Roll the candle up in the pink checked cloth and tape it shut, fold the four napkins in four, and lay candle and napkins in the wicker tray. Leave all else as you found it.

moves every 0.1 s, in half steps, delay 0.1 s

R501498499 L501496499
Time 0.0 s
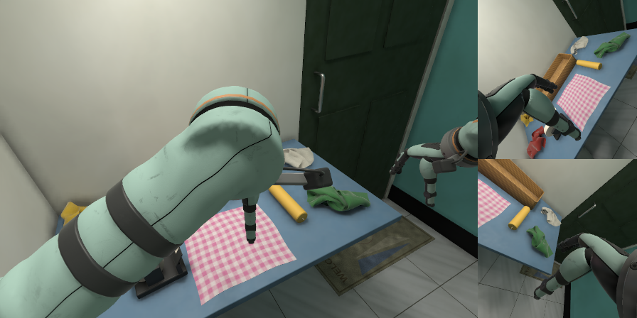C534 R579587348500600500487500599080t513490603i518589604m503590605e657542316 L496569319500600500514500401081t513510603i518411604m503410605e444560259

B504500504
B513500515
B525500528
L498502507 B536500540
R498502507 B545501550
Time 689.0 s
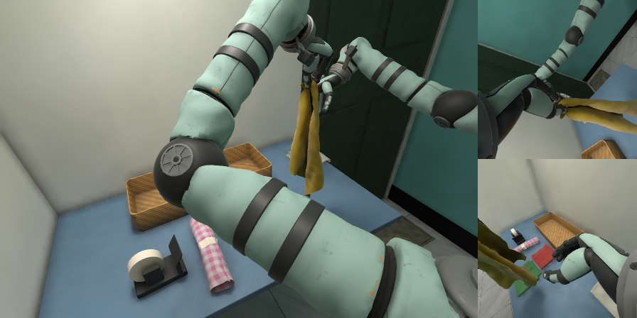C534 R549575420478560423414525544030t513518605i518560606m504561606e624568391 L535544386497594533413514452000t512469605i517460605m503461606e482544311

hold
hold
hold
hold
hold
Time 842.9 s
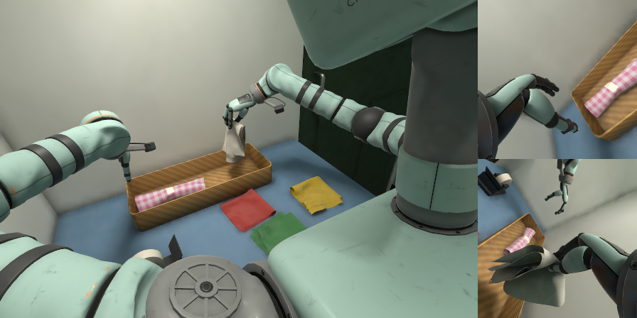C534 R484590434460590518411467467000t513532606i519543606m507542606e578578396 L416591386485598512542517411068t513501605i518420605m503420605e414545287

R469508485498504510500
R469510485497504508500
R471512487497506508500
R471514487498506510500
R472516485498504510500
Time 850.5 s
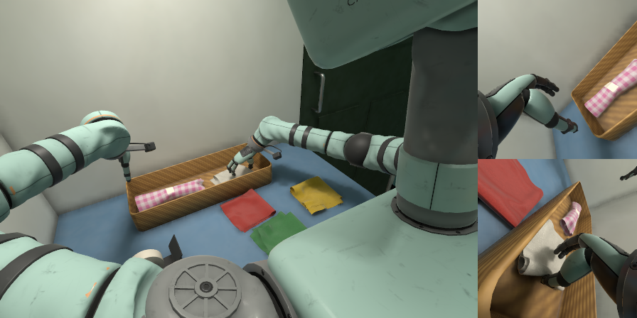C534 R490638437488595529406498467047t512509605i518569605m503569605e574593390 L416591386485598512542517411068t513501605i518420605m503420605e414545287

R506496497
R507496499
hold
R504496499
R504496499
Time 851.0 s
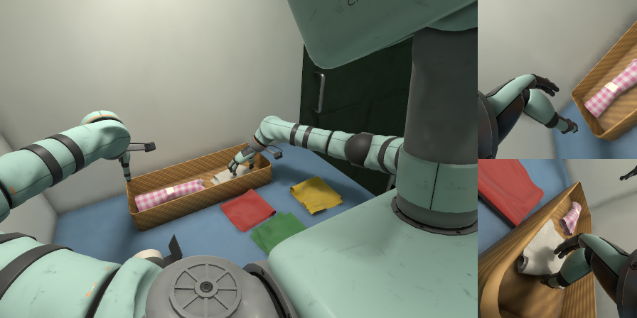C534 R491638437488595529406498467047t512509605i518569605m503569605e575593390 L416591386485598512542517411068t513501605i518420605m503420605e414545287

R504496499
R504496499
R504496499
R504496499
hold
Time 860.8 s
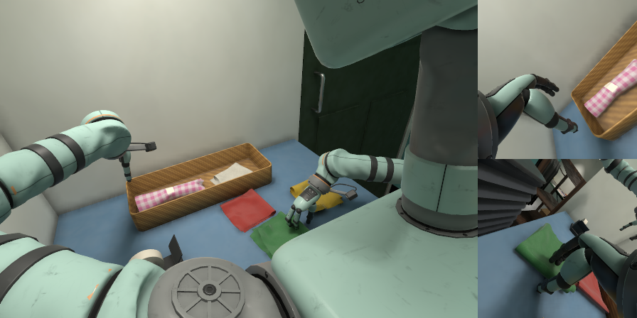C534 R530642373479597489416476451038t513496604i518545605m504550605e627608374 L416591386485598512542517411068t513501605i518420605m503420605e414545288

Rm500495501
Rt500503501m500495500
Rm500497500
Rt500510502i500496499m500499499
Rt500518502i499492497m500498498
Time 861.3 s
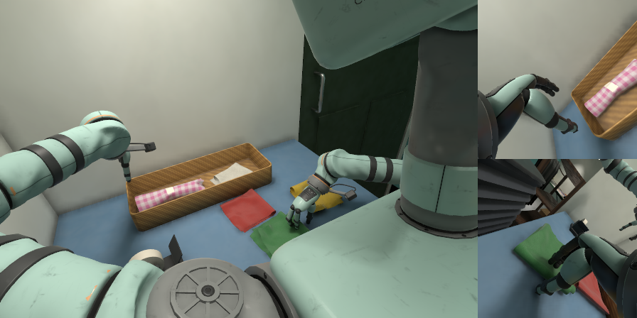C534 R529642372479597489416476451036t513494604i518542605m504544605e627608375 L416591386485598512542517411068t513501605i518420605m503420605e414546288

Rt501527501i499488495m500496497
Rt501528500i499490495
hold
Ri500498499
Rt501523499m500499500
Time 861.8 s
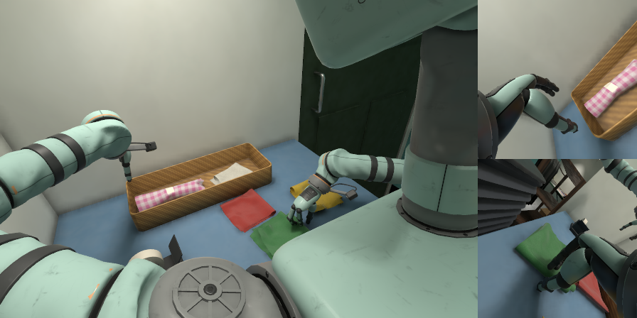C534 R530642373479597489416477452021t513501605i516529600m504540602e627608375 L417591386485598512542517411068t513501605i518420605m503420605e414546288

Rt501524496i499497498m501492499
Rt501521496
Rt501516496
hold
Rt501516496
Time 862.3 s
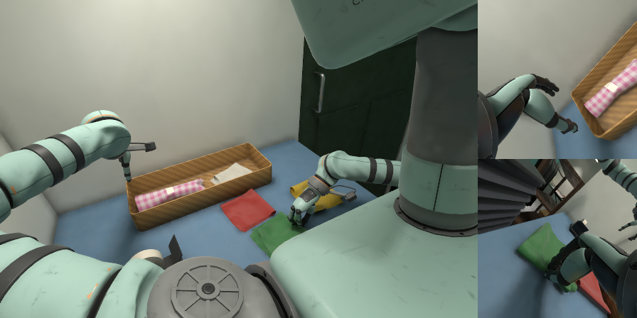C534 R529643373477597487416474452000t513519604i516530600m504532602e627609374 L416591386485598512542517411068t513501605i518420605m503420605e414545288

Rt501516496
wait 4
Rt498492500
Rt497486501
Rt497487501
Rt497488501
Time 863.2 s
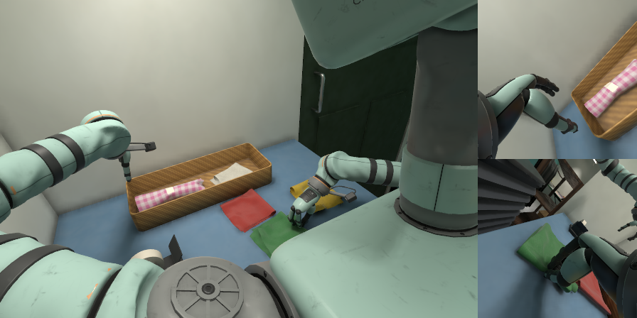C534 R529643372477596487417473452000t513518603i516530600m504532601e627610373 L416591386485598512542517411068t513501605i518420605m503420605e414545288

Rt497487501
Rt498486501
hold
Rt498485501
hold
Rt499485501
Rt499484500
hold
R503512500t499483500
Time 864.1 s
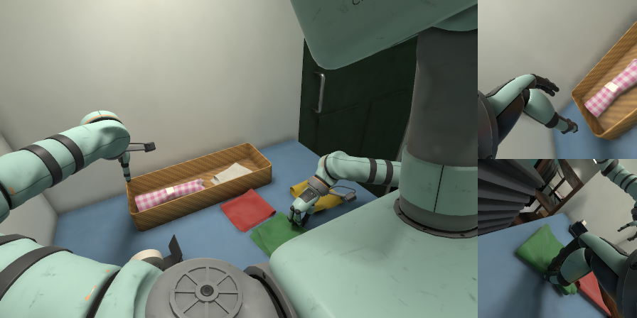C534 R529642372477596487417473452001t512516604i515526598m504532601e627610373 L416591386485598512542517411068t513501605i518420605m503420605e414545288

R503508500500500500500t498483500
R501504499501500496500t495484500
R501500499503500494500t494484500
R500496497504500493500t493487499
R497498497506500492500t494491499
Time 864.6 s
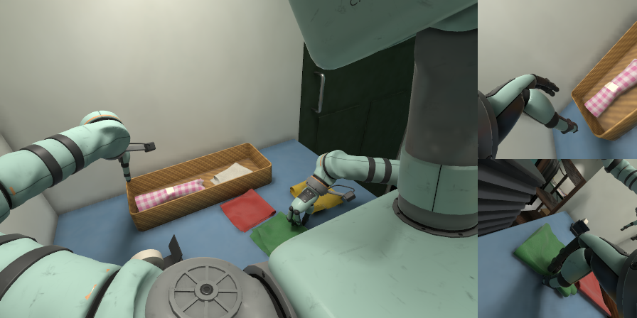C534 R528642372481597489415478451009t509507604i515526598m504532601e626609375 L416591386485598512542517411068t513501605i518420605m503420605e414545288

R494500494506500492500t497497499
R493502493504500493500t503502500
R493502493503500494500t504499500
Rt504497500
Rt503495500
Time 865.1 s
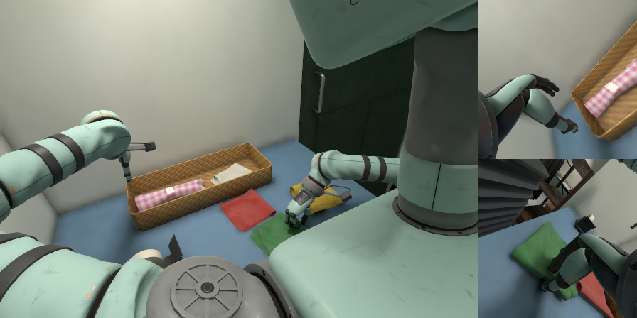C534 R527643371488599493414486451015t507502603i515526598m504532601e623607378 L416591386485598512542517411068t513501605i518420605m503420605e414545287

hold
Rt504499500
Rt507503501
R503498500499500504500t508503500
R504496499494500508500t508503500
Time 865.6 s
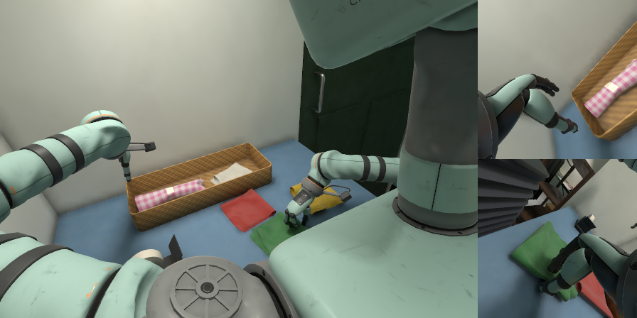C534 R527643371487599493414486451017t511499604i515526598m504532601e623607378 L416591386485598512542517411068t513501605i518420605m503420605e414545287

R506494500491500514500t505504500
R506494503490500518500t499504500
R506492500490500518500t494505500
R506492500490500518500t493502500
R504494501493500515500t493496500
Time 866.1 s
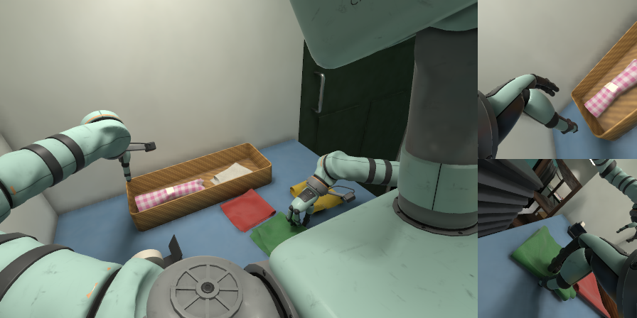C534 R528641371474595485418470452011t513505604i515526598m504532601e627610374 L416591386485598512542517411068t513501605i518420605m503420605e414545287

R503494500494500511500t498492500
Rt500494500
Rt502495500
hold
Rt502497500
Rt500499501i501504502m499505501
Rt498502501
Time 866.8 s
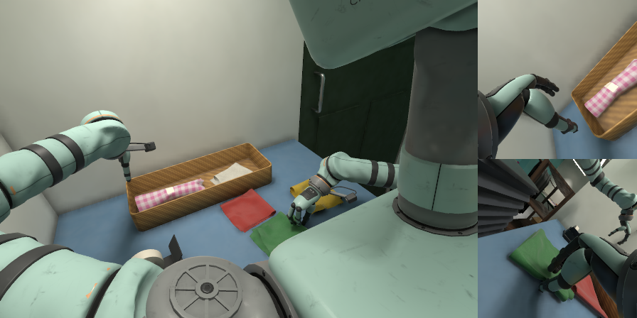C534 R527640371467593481420463453017t510499604i515526598m504532601e628612371 L416591386485598512542517411068t513501605i518420605m503420605e414545287

Rt497503500i501504502m499505501
Rt494498499i501504502m500505501
Rt494495498i500504502m500506501
Ri501504501m500506501
Ri500505502m500507502
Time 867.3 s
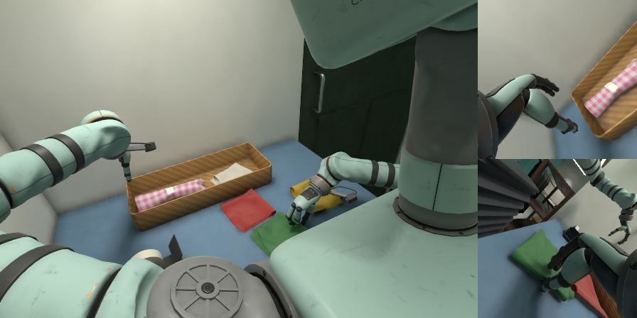C534 R528640371468593481420463454022t507500605i517532601m503539603e628612371 L416591386485598512542517411068t513501605i518420605m503420605e414545287

Ri500505501m500507502
Ri500506502
Ri500506502
Ri501507502
Ri501507502
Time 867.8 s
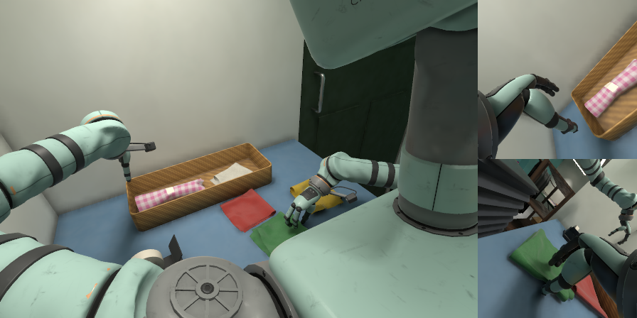C534 R528640371468593481420463454033t505498604i517539603m503548605e628612371 L416591386485598512542517411068t513501605i518420605m503420605e414545287

Ri501506501
Ri500504501
R501502499503500497500
R500502497504500493500
R499504496506500489500
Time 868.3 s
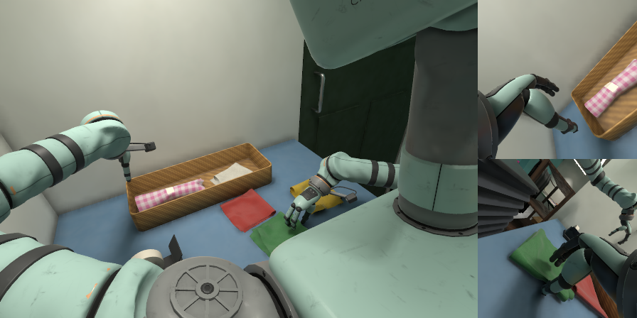C534 R528640371469593482419464453037t505498604i518547605m503548605e628611371 L416591386485598512542517411068t513501605i518420605m503420605e414545287

R497504497509500486500
R497506494510500482500
R497506494510500482500
R497504494510500482500
R499504496509500483500t500497499
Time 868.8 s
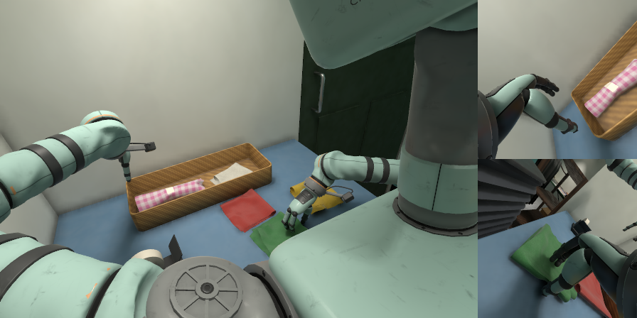C534 R527642371483598490415480451037t503498603i518548605m503548605e624608376 L416591386485598512542517411068t513501605i518420605m503420605e414545288

R499500496507500487500t500497499
R499498496506500492500
R500498497504500496500
hold
hold
